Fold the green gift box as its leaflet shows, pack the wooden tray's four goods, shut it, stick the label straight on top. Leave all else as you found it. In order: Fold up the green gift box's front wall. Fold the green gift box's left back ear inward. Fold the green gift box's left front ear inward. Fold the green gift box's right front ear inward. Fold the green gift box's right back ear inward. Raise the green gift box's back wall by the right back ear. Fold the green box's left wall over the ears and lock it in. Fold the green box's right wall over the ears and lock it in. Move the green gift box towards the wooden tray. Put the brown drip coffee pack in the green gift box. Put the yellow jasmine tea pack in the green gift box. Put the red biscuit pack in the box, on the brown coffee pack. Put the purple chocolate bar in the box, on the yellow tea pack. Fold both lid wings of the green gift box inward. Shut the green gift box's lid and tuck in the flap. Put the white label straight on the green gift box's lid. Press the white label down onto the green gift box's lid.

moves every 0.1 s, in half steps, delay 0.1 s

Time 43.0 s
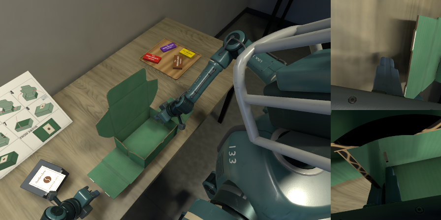C554 R484708392444578528440485421002e563621411 L430708301525581553561444556000e450623217

L526470534
L518446527
L520434527498500500500
L524432534496500502500e496468504
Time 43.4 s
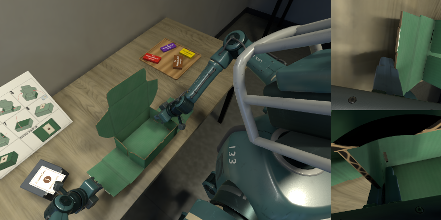C554 R484708392444578528440486421002e563621411 L435700307525582552561445557000e450621218

L526436538494498504500e493466510
R502520496502500498500 L525450542494498504500e491472513
R502520496506500496500 L523466542496498504512e490482523
R502522496508500495500 L523476544e490486523
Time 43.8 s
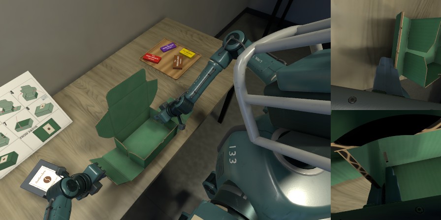C554 R484708392445578529440487421002e563621411 L440688314522584549562449560000e449615219

R502522496508500495500 L525482546500498500500e488492531
R502522496506500494500 L529490550502498498500e488494535
R502522496506498494500 L529496552504498498504e487496539
R502522496506500494500 L531500552e487498543
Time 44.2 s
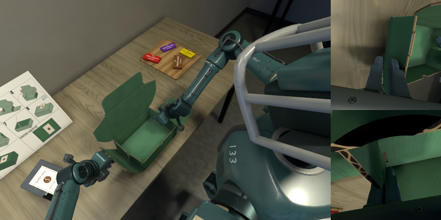C554 R484708391449579534439495421002e559620409 L445685323521584550561449561016e447612225

R502522496506500496500e492524494 L529502552502500500511e489496545
Re496524496 L529504552500500500500
R502522498502500498500 L527506548498498502515
L521510543
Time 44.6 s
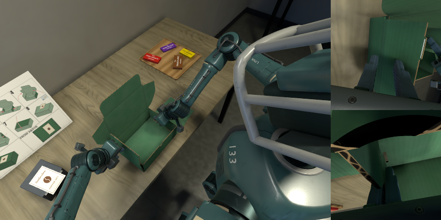C554 R483708391451579537439499421002e557621408 L452685333521584550561449561031e444611234

L516516537498498502515
L506520524498500502500
L499524514500500504513
L495528510502500504500
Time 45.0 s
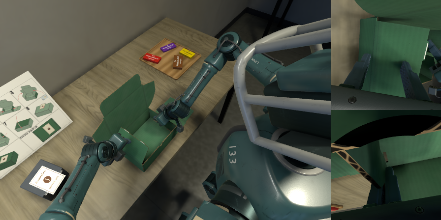C554 R483708391451579537439500421002e557621408 L455688339519585549561451562055e443611243

L499528512502498504500
L499528514499498508500
L501528516497498512496e500488536
L501526516493496516500e499482542
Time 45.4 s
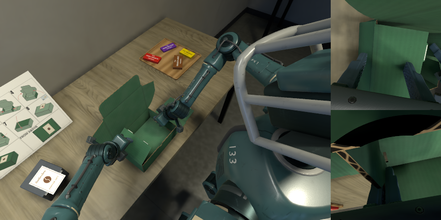C554 R483708391452579538439501421002e556621408 L455693342515586550563453562061e442613246

Re506520500 L503520514489494519500
L501518512489494519500
L501522510487494519496e502510534
L499522510487494519500
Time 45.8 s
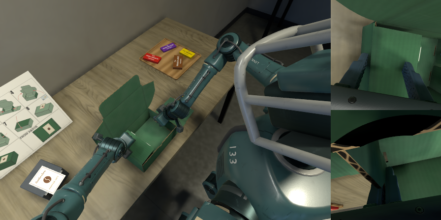C554 R483708391452579538439501421002e556621408 L455697343501590543566467567055e442609255

L501522512489494517500
L499526510491494515500
L499528508491494515494
L502530506491496515500
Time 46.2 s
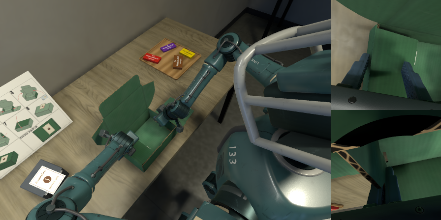C554 R483708391452579538438501421002e557622408 L454700344485592535566483574051e443611262

L504532506491496513495
L502536504493496512500
L502538504493496510490
L500540502495498510490
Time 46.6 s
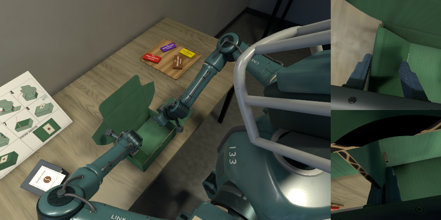C554 R483708391452579538438501421002e557622408 L453704344472592528563496577043e444613269

L502538504498500506490
L498530498500500502492
L498518494500502498490
L497512492500502498490
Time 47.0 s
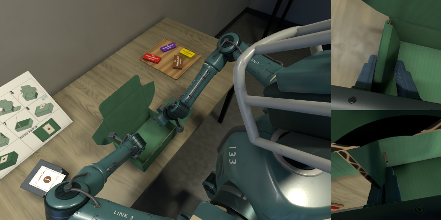C554 R484708391452579538438501421002e557622408 L452709343466590527562500579031e445616272

L496506494500502498490
L498506496498500498490
L500506496496500500490
R502524498 L500506496496502502490
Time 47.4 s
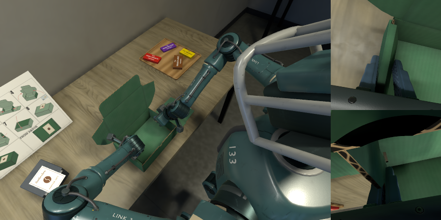C554 R484708391452579538438501421002e557622408 L451709342467590528562498579023e445617270

R502526498 L500504498496502502490
R502528498 L500504498494502502490
R502530498 L502502500494502500491
R502532498 L504502500496502500492
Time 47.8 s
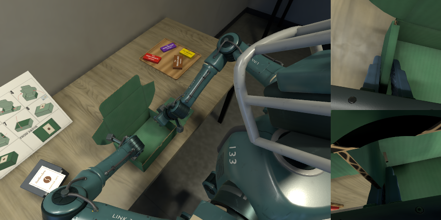C554 R484708391452579538438501421002e557622408 L451709342467590527562499578016e445616269

L504502502498502500493
L506504504498502500494
L508504506498502500495
L508502506498502498495
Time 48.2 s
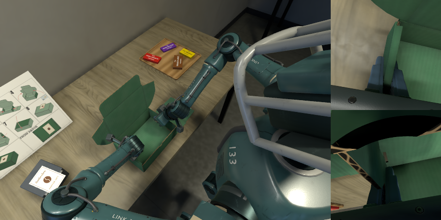C554 R484708391452579538438501421002e557622408 L450709341466590526562500579009e445616269

hold
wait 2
L506516504500502498507
L502530500
L500540498498502498507
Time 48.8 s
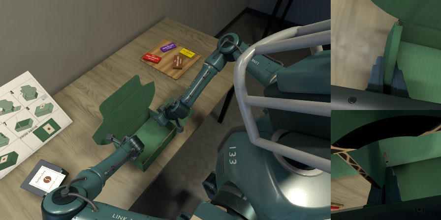C554 R484708391452579538438501421002e557622408 L450709341466590527562501579010e445616269

L500546496498502496507
L498540496
L498530496
hold
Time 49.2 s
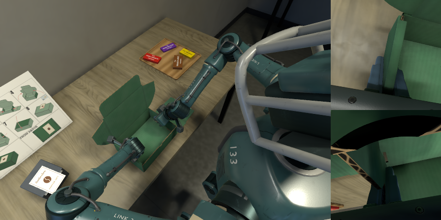C554 R484708391452579538438501421002e557622408 L450712341466590526562500579010e445619270

hold
R502522498498498500514 L498518498500502500490
R502510498498498500523 L498510500
R506494498500498502500 L498506500
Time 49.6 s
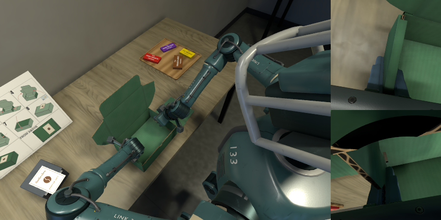C554 R484708391452580538439500421006e557622408 L450713341467591526562500579010e445619269

R512474499 L498502500
R520454495 L498500500
R527442492502502502500
R531444492496508502500
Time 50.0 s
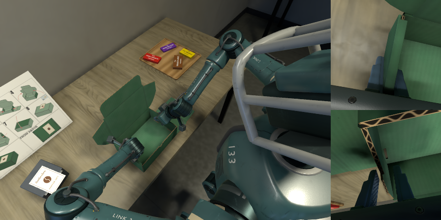C554 R486703390452580537439500421025e560619410 L450713341467591527563500578009e445619269

R528452496490514499496
R526464502484524499500e522476507
R524474504476534498494e522480507 L500500500502500498500
R521484509470544500500
